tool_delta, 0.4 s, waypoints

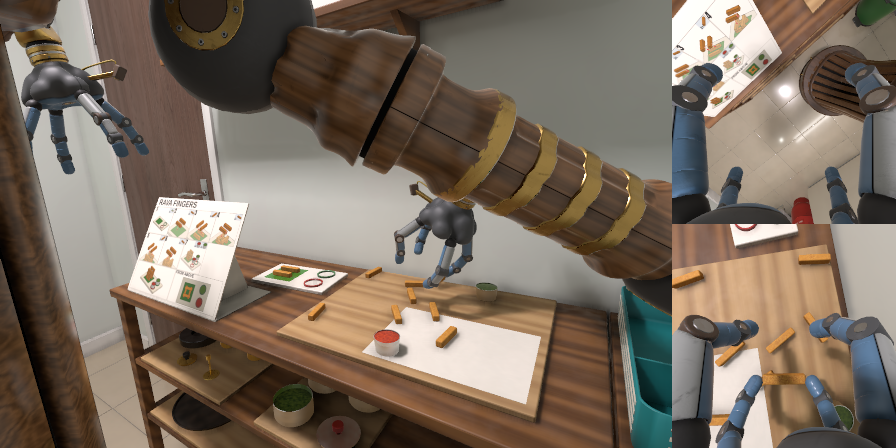R 190 303 818, -36 87 34, 93 35 8, 100, tips 0 -58 179, 58 0 179, -2 62 179, -61 2 179. L -494 7 738, 18 98 5, 85 -13 -51, 195, tips 0 110 179, 110 0 179, 0 -110 179, -110 0 179. Camera 411, -1 23 97, 100 6 0

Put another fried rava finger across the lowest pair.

R552422532502498494496t500500500i501500500m500495499r504500499 L500500500500500500500
